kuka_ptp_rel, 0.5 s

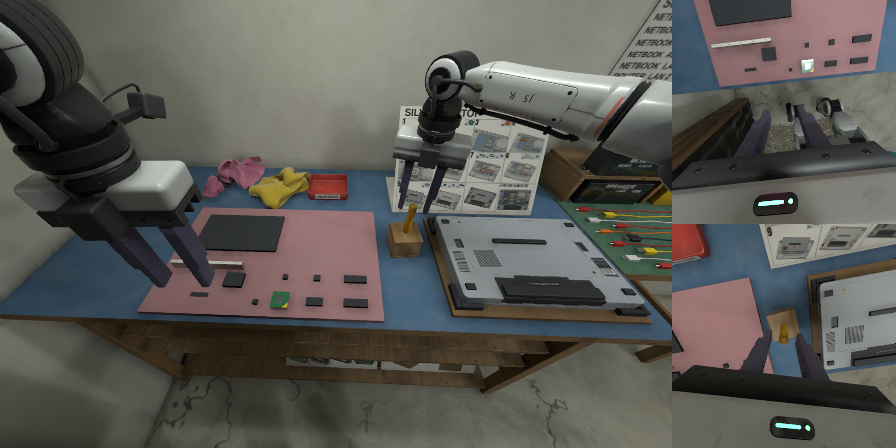R joints 99 25 -99 66 -80 89 -119, 578 -179 971, 0 0 -100, -35 -94 0, 44. L joints 109 56 -86 126 -70 99 -108, 340 210 1046, 0 0 -100, 0 -100 0, 50. Torso joints 364. Base. Head 0 45. Camera 152 0 1335, 71 0 -71, 0 -100 0

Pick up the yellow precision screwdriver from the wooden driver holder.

R: PTP_REL {A1 -4.96, A2 -0.28, A3 -3.34, A4 0.08, A5 -1.83, A6 -6.84, A7 0.18}
R: GRIP(40.0)
L: PTP_REL {A1 -0.07, A2 0.03, A3 -0.05, A4 0.04, A5 -0.09, A6 -0.06, A7 -0.01}
